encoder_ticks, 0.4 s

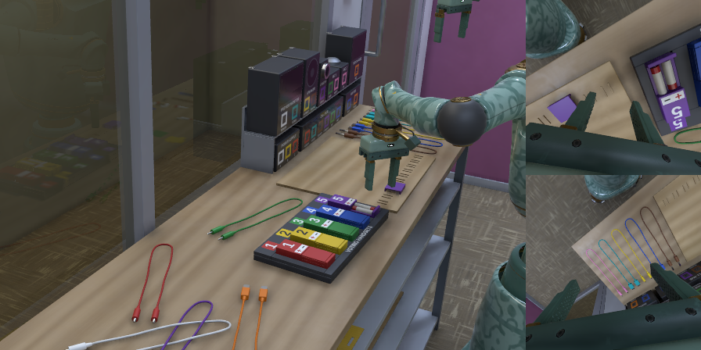R joints 140 38 -104 99 -99 118 -151, 479 -185 1110, 0 0 -100, 19 98 0, 110. L joints 96 92 -95 131 113 -98 41, 349 399 861, -1 0 -100, 47 88 0, 54. Torso joints 243. Base. Camera -379 1810 1555, 56 -73 -40, -78 -62 4
3636,2486,861,3170,918,3385,332,110,3141,3096,962,3535,3329,934,2513,54,243,0,0,2048

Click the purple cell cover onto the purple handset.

3635,2486,861,3171,918,3384,333,110,3180,2938,904,3593,3307,936,2279,54,244,0,0,2048
